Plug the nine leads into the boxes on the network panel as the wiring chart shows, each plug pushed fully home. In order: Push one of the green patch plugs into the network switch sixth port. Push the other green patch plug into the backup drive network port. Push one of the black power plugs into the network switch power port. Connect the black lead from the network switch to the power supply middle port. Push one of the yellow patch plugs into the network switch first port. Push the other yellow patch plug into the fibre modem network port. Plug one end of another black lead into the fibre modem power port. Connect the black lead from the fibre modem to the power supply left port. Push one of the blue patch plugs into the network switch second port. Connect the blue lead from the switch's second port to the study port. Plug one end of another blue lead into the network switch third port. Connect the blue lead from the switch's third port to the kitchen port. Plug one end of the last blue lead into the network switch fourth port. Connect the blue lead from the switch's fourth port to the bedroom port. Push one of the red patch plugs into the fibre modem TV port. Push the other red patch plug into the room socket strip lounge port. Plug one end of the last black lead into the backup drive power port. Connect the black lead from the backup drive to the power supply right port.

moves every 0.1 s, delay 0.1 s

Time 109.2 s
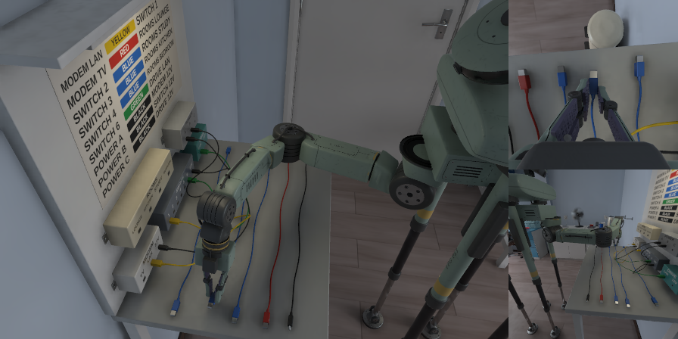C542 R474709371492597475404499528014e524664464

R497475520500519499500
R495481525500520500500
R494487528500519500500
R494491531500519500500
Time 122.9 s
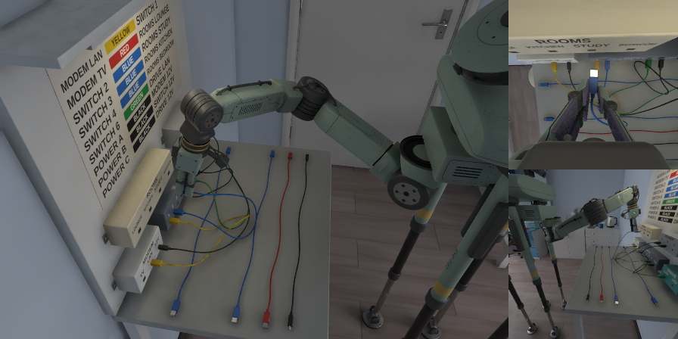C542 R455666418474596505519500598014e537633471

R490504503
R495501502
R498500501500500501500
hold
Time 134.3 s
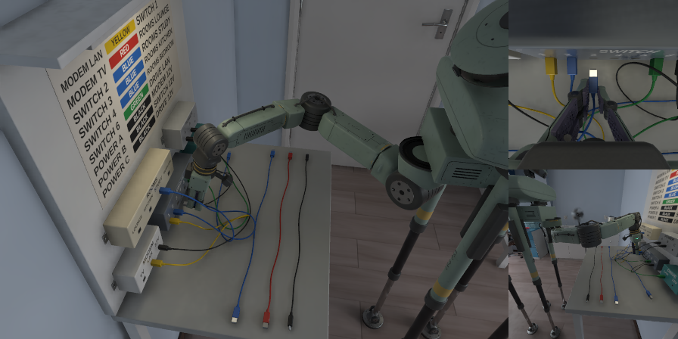C542 R455702440474596505517500599014e545655489

R498499500
hold
hold
R500500500
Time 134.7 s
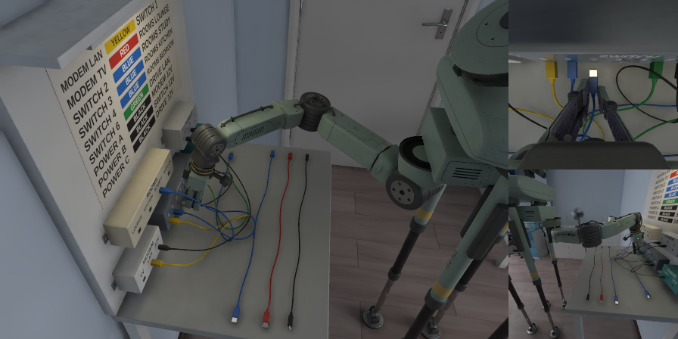C542 R455702440473596505517500599014e544655489

hold
R499500500
R498500501
R496501501
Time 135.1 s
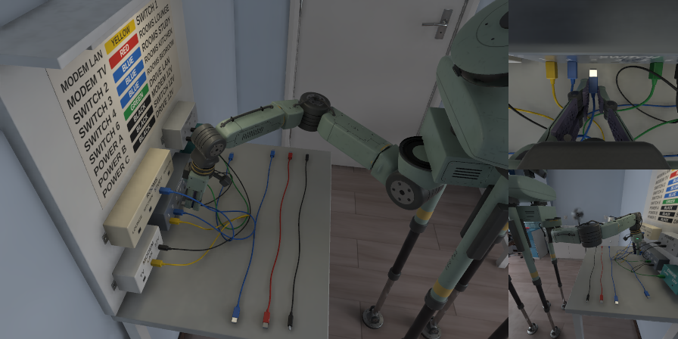C542 R454702440473596505517500599014e544655488

R495501501
R494500501
R494500501
R494500500
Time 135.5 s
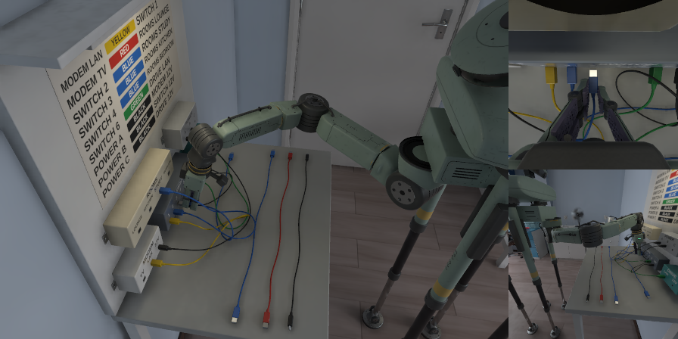C542 R452702440473596505517500599014e543655487

R494500500
R494500501
R493500501
R493500501
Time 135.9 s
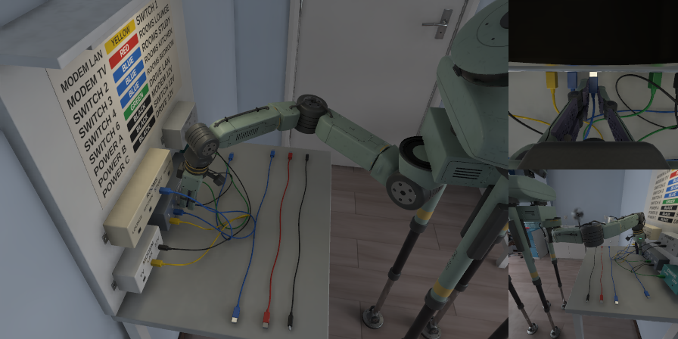C542 R450702440474596505517500599014e542655486

R492500501
R491500502
R491501502
R493501501
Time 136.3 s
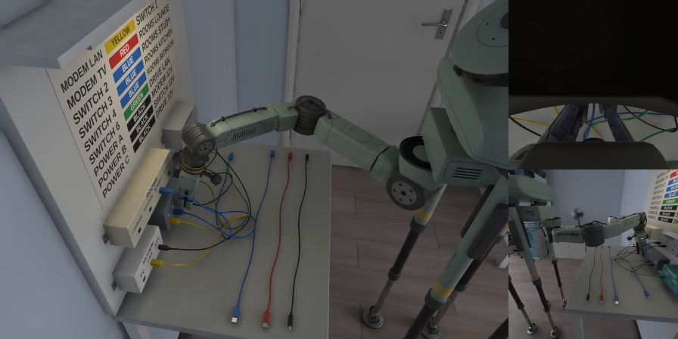C542 R448702441475597504517500599014e540656485

hold
hold
R497500501
R499500500500500502510
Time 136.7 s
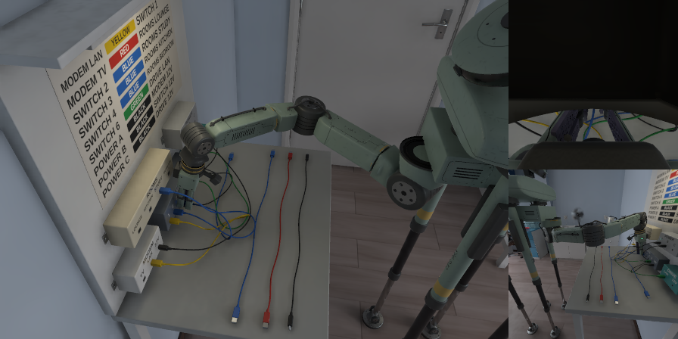C542 R448702441475597505517500599014e540656484

R500500500
hold
hold
hold
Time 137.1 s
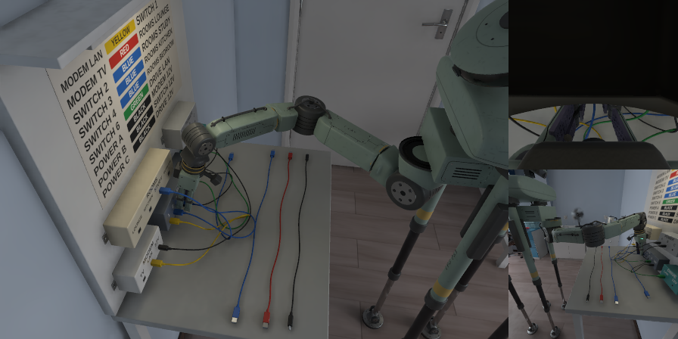C542 R448702441474596505517500599024e540656485

R503496500
R506492499e505493503
R513485498500501500500e509489506
R520480497500503500500e510487507
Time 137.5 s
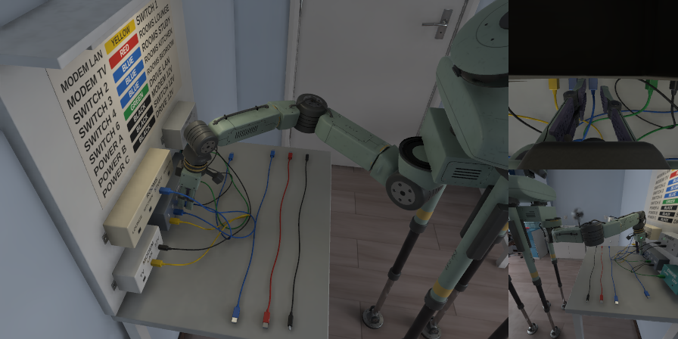C542 R450700440474596505517500599024e541654486

R527475498500506500500e515484510
R530472500500509500500
R526467508500514499500
R517463517499517499500
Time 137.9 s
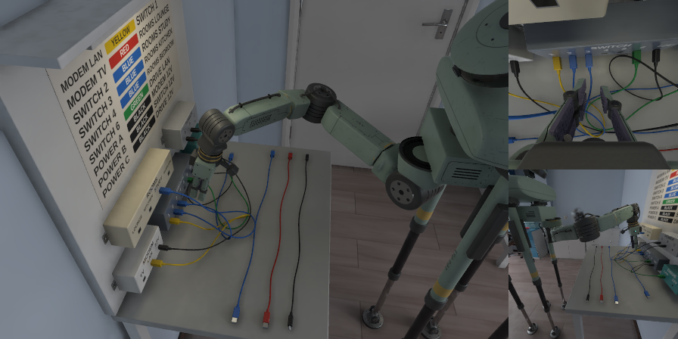C542 R462688440473596508528500596024e547648490

R510459523499518499500e511476500
R507458527500519499500e510474497
R506458528500519499500e508476495
R505461530500518500500e508479496
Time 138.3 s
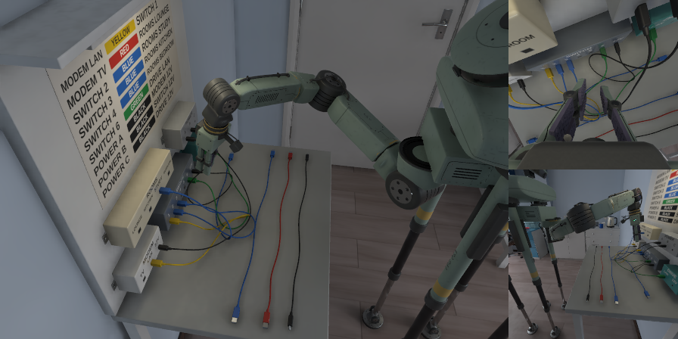C542 R466671450477596514553500585024e552638490

R506468537500519500500e510482499
R508477542501520500500e512487502
R509489546501519500500e513493506
R509496549500519500500e514497508
